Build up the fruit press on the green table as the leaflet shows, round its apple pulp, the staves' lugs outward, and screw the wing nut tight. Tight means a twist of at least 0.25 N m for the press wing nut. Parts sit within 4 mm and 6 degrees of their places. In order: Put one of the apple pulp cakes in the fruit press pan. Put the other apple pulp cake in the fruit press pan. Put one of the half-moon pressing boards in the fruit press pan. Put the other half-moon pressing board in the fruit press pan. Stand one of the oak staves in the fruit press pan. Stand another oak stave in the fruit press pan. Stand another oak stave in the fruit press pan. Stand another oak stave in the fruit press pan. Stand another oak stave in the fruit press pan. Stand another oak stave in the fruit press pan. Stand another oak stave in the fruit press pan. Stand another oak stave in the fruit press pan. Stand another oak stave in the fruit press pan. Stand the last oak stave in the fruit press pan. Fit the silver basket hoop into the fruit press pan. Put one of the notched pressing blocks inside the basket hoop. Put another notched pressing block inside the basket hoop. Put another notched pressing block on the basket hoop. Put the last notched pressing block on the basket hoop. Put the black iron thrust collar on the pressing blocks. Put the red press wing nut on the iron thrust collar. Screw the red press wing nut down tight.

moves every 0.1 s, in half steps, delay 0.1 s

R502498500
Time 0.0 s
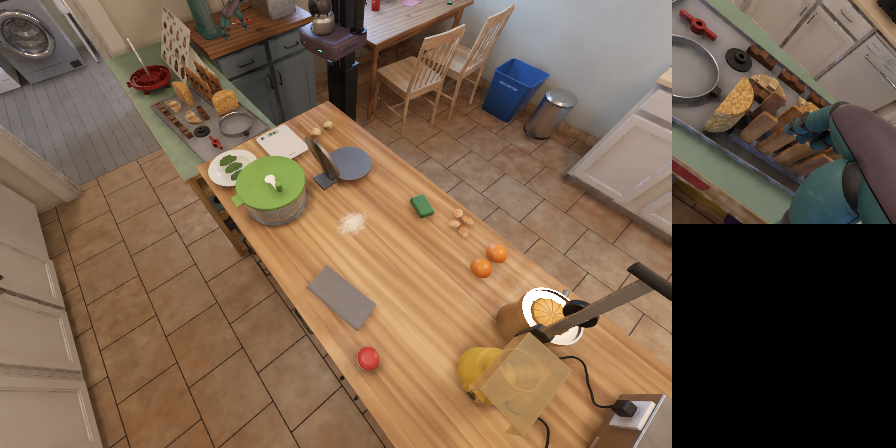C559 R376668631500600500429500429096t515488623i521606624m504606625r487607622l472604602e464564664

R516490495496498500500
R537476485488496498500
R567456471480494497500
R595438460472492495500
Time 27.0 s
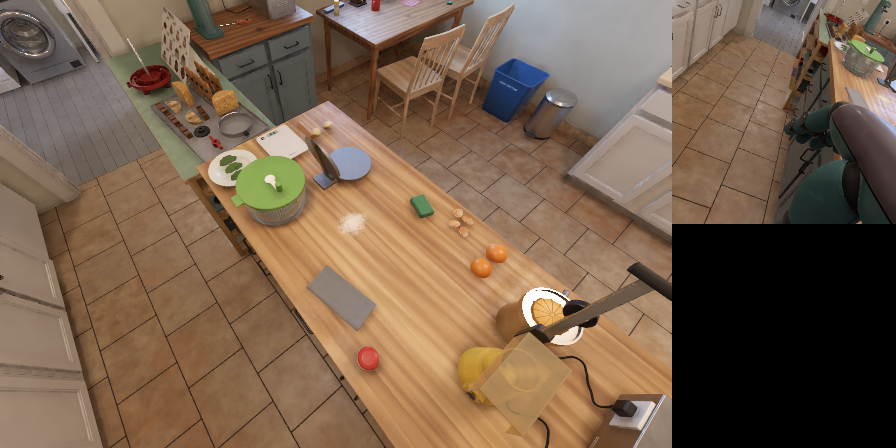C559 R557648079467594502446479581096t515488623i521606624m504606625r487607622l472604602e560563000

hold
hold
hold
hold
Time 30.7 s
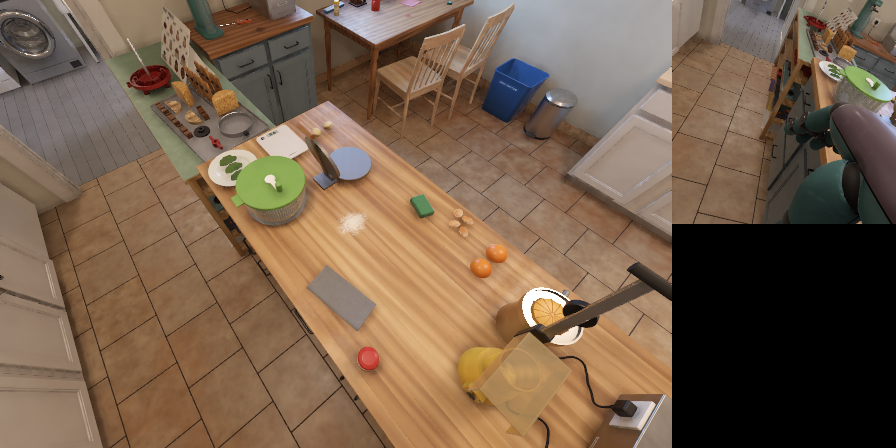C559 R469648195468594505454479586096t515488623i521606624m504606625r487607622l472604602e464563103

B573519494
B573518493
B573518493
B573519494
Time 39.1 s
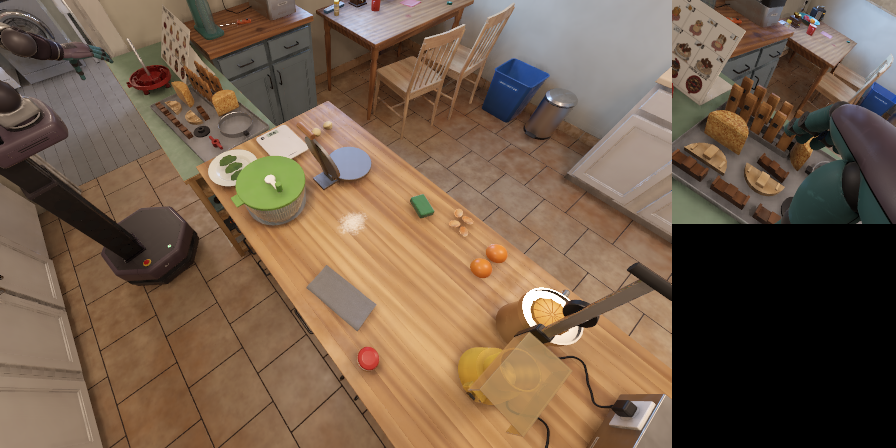C559 R262648522491594532558479579096t515488623i521606624m504606625r487607622l472604602e177563488

B526537476
B524535478
B522532480
B520529482
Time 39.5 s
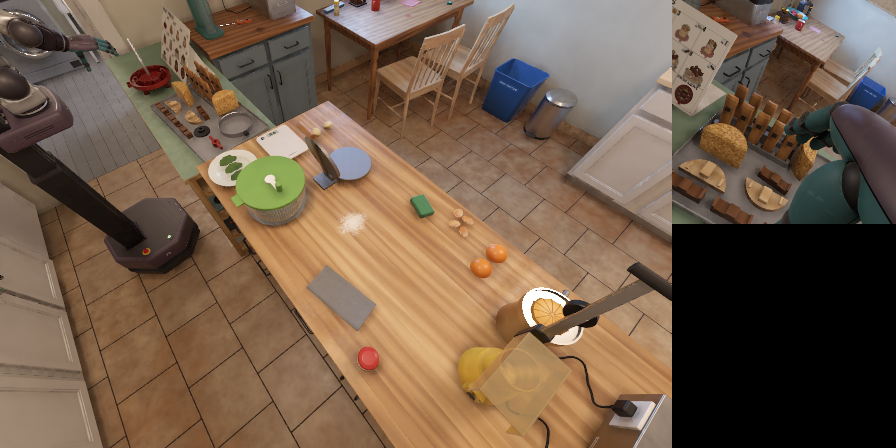C559 R262648536494594532564479574096t515488623i521606624m504606625r487607622l472604602e174563508

B518526483
B516523485
B514520487
B512517489
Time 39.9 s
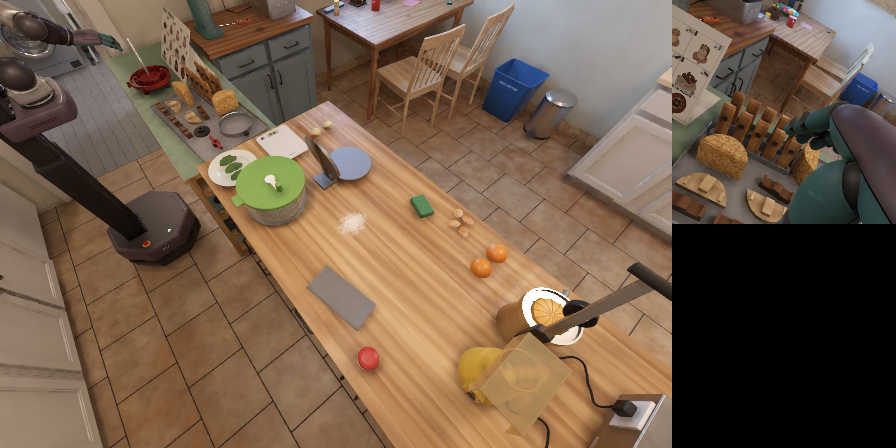C559 R262648547495594533568479570096t515488623i521606624m504606625r487607622l472604602e173563525

B510515491
B507512493
B505508495
B503504497
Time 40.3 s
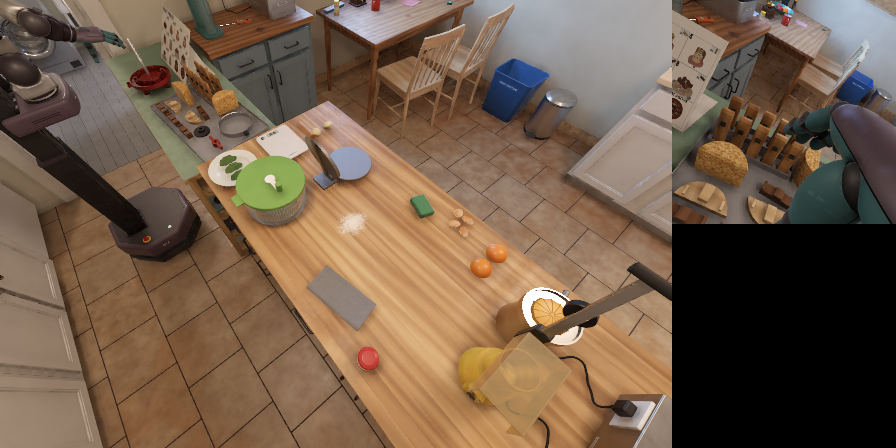C559 R262648552496594533570479568096t515488623i521606624m504606625r487607622l472604602e173563531

hold
hold
hold
hold
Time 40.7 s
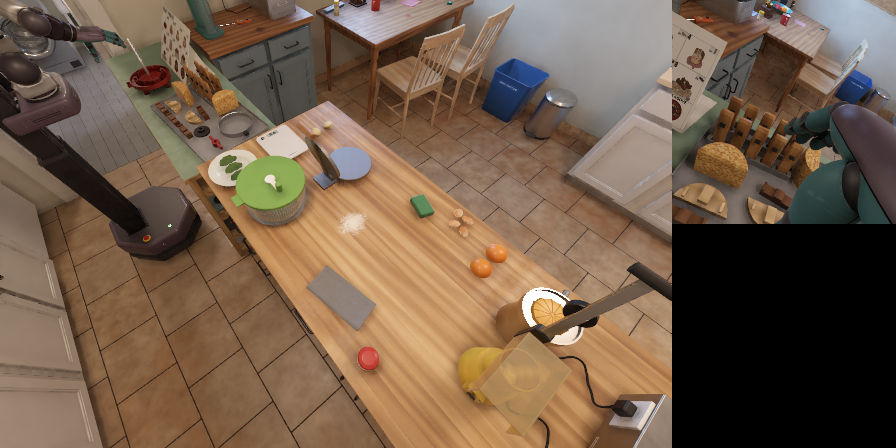C559 R262648552496594533570479568096t515488623i521606624m504606625r487607622l472604602e173563531

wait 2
Rr500498500
Ri501500500m501500500r500475500l501490505
Ri502500500m502500500r501445484l504460505
Ri502500500r502442458l507438483
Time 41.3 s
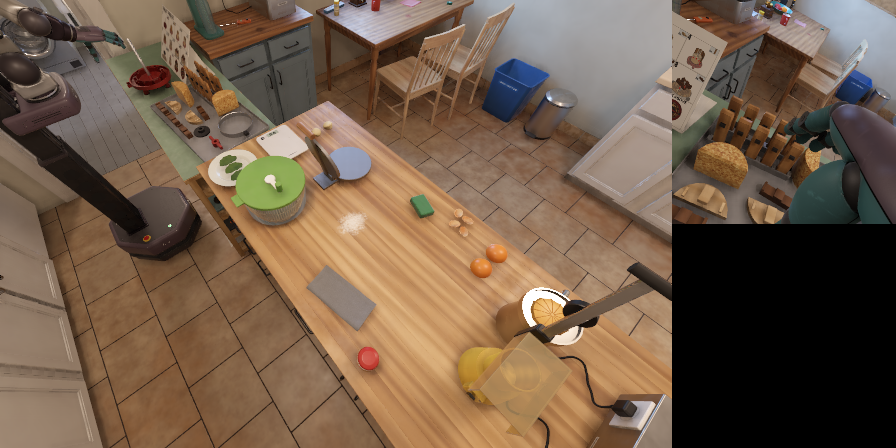C559 R262648552496594533570479568096t515488623i521606624m504606625r487599622l472602604e173563531

Rr502464447l506450456
Rr501489464l503478457
Rr501499486l500499478
Rr500501497l500500494
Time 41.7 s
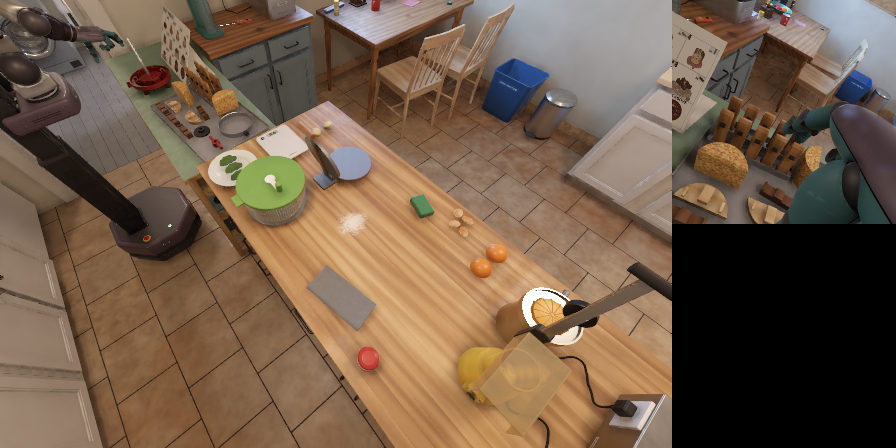C559 R262648552496594533570479568096t515488623i523606624m506606625r490540570l479538568e173563531

R502504504t500506501i500491501m500493500r500500499l500501496
R515526525498494502500t500512501i500485501m500488500r500500499
R528552553496488506500t500513501i501487500m500488500
R545580584494480508500t500511500i501496500m500489500
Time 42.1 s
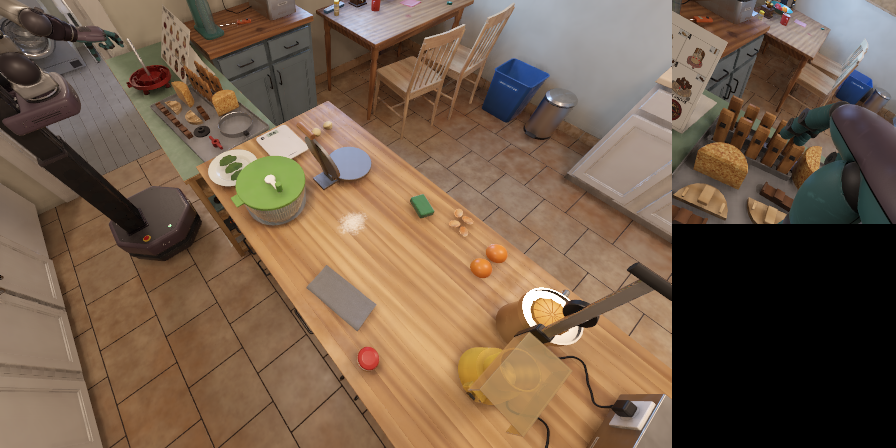C559 R263650554495595532569480569083t515497624i523593625m506597625r490540566l478539560e177562527

R556600606492476510500t500506500i500497500m500495500
R561612620492474510500t500502500m501500500
R563616626492474510500t500508500i500494500m500497500r500500499l501500499
R563616630492474508500t500501500i500499500m500498500r500501500l501500500
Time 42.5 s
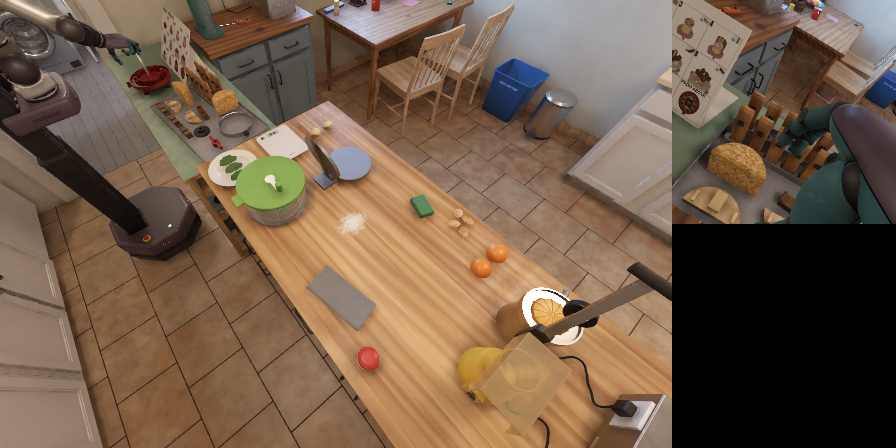C559 R272666570485595527560487579070t515505624i524588625m506591625r490540566l478539560e207566509

R561618630490474508500r500500501
R561620630488474506500i500502500r500500501
R557622626488476506500
R548620606490480506500
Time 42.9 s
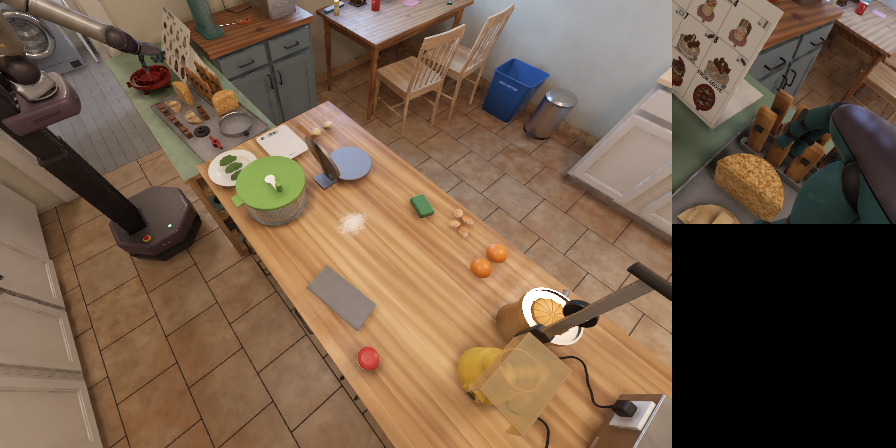C559 R281683588477595520549494587067t515506624i524588625m506589625r490540567l479539560e232576512

R537616581492484504500
R522610547
R511596524
R502566506
